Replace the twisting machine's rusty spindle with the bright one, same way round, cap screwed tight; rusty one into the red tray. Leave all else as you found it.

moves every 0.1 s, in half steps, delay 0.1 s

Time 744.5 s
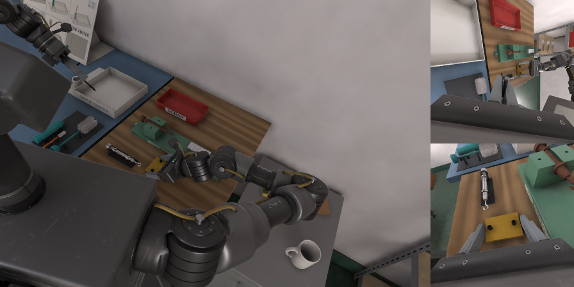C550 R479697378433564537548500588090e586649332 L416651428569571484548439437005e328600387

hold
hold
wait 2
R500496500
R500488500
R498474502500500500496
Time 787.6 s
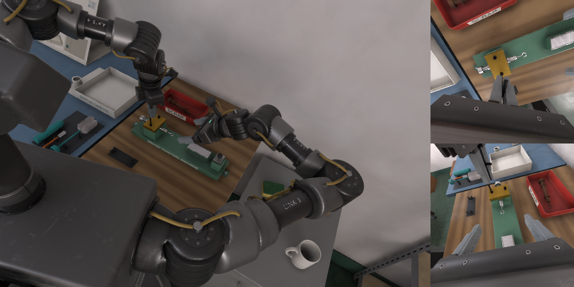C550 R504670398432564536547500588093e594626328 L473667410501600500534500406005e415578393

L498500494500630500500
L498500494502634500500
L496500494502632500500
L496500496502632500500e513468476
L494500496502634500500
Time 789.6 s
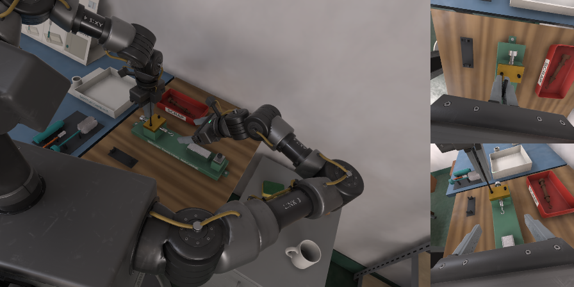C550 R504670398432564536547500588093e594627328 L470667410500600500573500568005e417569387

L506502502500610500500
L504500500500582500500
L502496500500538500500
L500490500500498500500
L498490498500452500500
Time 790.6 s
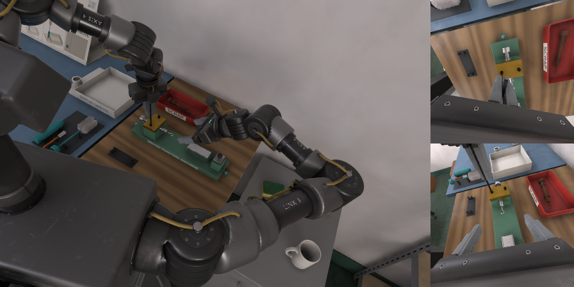C550 R504670398433564536547500588093e594627328 L470666410500600500566500575005e415571389

L498500494500368500500
L498500494500368500500
L500500492500370500500e494520514
L502500494500368500500e496516510
L502500494498368500500
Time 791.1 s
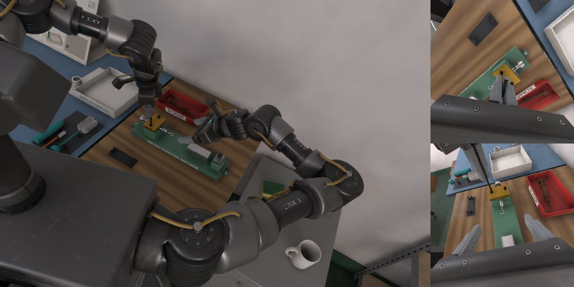C550 R504669398432564536547500588093e594626328 L470666409500600500466500594005e412577393

L504500494498366500500e500518508
L504500496500368500500e502512504
L506500496500368502500e508498496
L506498498500368500500
L506498500500368500500e506500498
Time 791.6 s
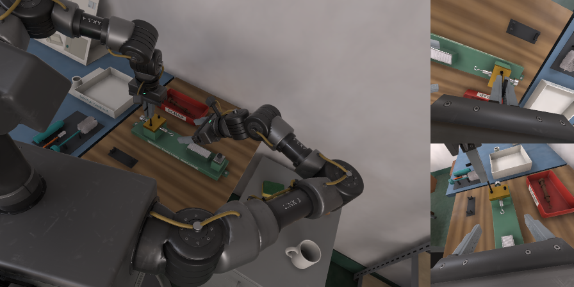C550 R504669398432564536547500588093e594626328 L471666408500600500401500515005e413579394

L506500502500368500500e504504500
L504500504500368500500e508496496
L506500502498368500500e504500498
L504500504500368500500e504500498
L504500504500368500500e504500498
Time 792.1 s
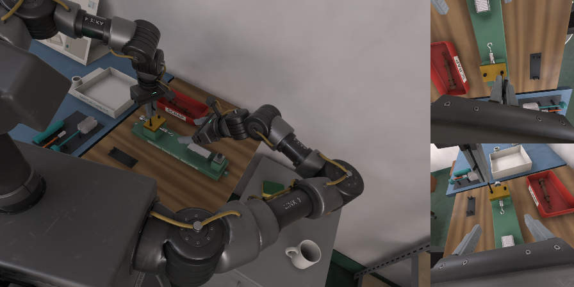C550 R504670398432564536547500588093e594627328 L472666408501600500440500420005e414580394

L502498506500366500500e502502500
L500500506498366500500e502500500
L498500506498370500500e500504502
L498500506500390500500e500496498
L498500504500414500500
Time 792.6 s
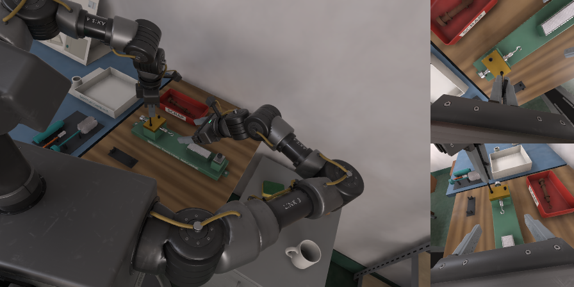C550 R504669398432564536547500588093e594626328 L472666410501600500541500409005e414580394

L498498502500450500500
L498500500500478500500
hold
hold
L500500498500500500500
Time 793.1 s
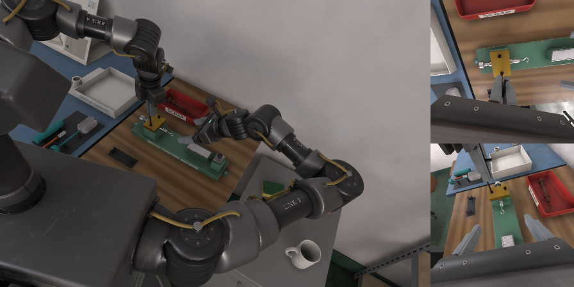C550 R504670398432564536547500588093e594626328 L472666410501600500566500425005e414580394

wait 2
L500500500
L500502500500502500500
L500506500500514500500
L502508498500528500500e504494496
L502506498500552500500e506486492
L502502496500572500500
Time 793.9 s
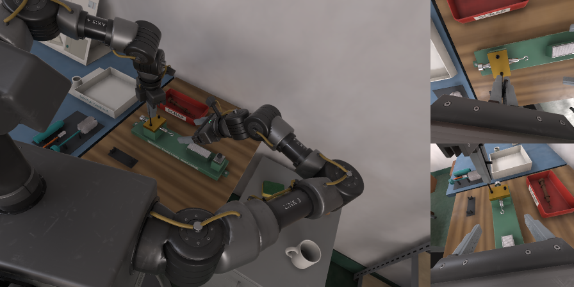C550 R504669398432564536547500588093e594626328 L473667410500600500553500415005e415579394

L500500494500600500500
L500500494500618500500
L500500492500628500500e509468480
L498500494500632500500e511466476
L496500494502632500500
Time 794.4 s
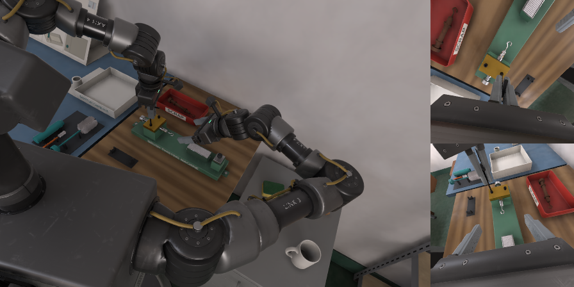C550 R504670398432564536547500588093e594626328 L473668409501600500463500407005e416573390

L496500494502634500500
L494500496502632500500
L494500498500632502500e506484488
L494500500500634502500e500492496
L494500500500634500500
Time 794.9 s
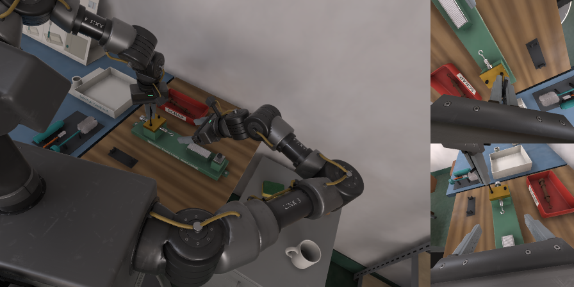C550 R504669398432564536547500588093e594626328 L471668408500600500401500489005e418569387

L494500502500632500500e496496500
L494500504500632498500e494500502
L496500504500634500500e492504504
L496500506500634500500e494500502
L498500506502634500500e496500502
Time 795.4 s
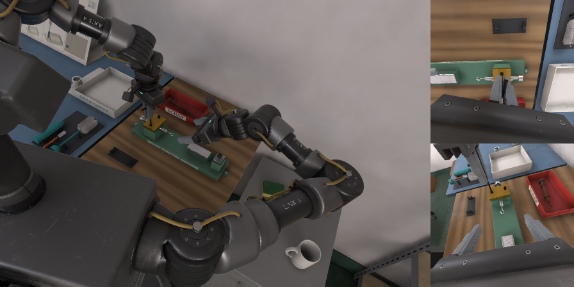C550 R504670398433564536547500588093e594627328 L470668408499600500444500583005e417568387

L498500506500634498500e496502504
L500500506500634498500e498500502
L502500506498632500500e500502502
L504500506500634500500e502504502
L506500506500634500500e500508504
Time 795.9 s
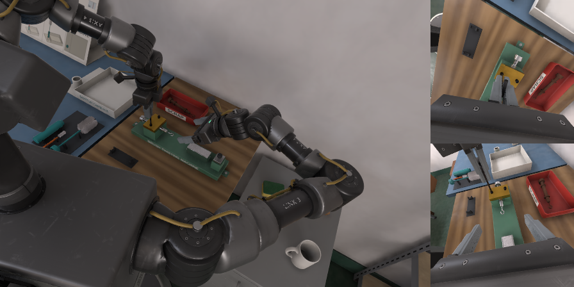C550 R504670398432564536547500588093e594626328 L470668410499600500547500589005e417569387

L506500504500636498500
L506500502498630498500
L506500500500610500500
L504498500500582500500
L502494498500538500500
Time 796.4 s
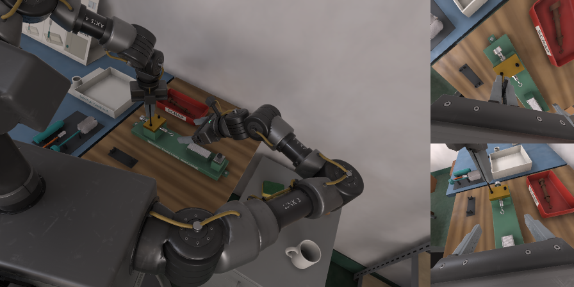C550 R504670398432564536547500588093e594626328 L471668411500600501599500513005e419566384

L500490498498496500500
L498488498500452500500
L496492498500418500500
L494498498500390500500
L494500498500376500500
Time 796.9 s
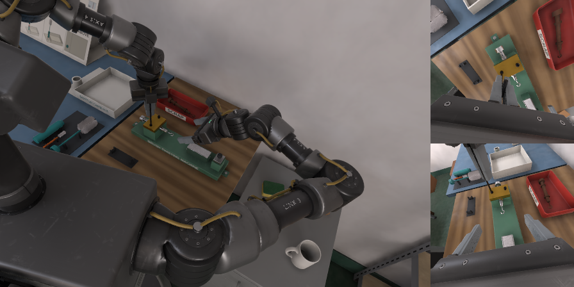C550 R504669398432564536547500588093e594626328 L471666410500600501586500550005e417568386

L494502496500370500500
L496500494500368500500
L498500494500368500500
L500500494500368500500
L500500494500370500500
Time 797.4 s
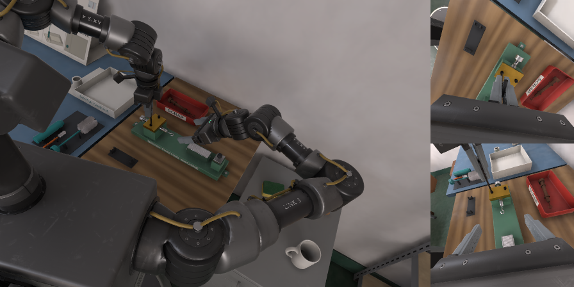C550 R504669398432564536547500588093e594626328 L470666409500600500497500600005e414574392

L500500492500368500500e494522514
L502500494500368500500e496520512
L504500494500370500500
L506500496500368500500e502512504
L506500498500368502500e506500496
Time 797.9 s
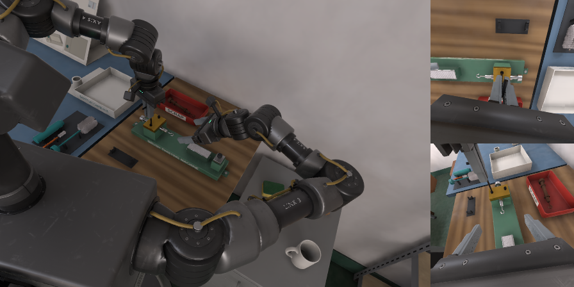C550 R504670398432564536547500588093e594626328 L471666408500600499411500545005e412580395

L506498500500368502500e508496494
L506498498500366500500e508496496
L506500500500368500500
L504500502500368500500e504502500
L504500504500368500500e504504500
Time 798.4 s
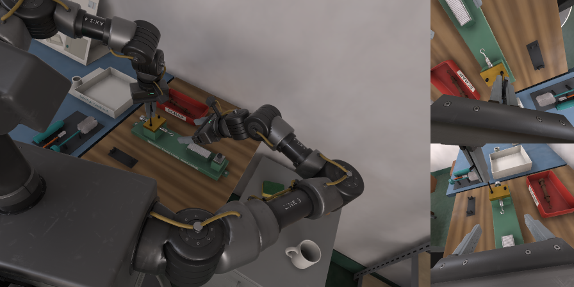C550 R504669398432564536547500588093e594626328 L472666408500600499418500443005e414580394

L504500506500368500500e504496496
L504500504500368500500e504500498
L502500506500368500500e502500500
L500500506500368500500e500500500
L498500506500370500500e498504502
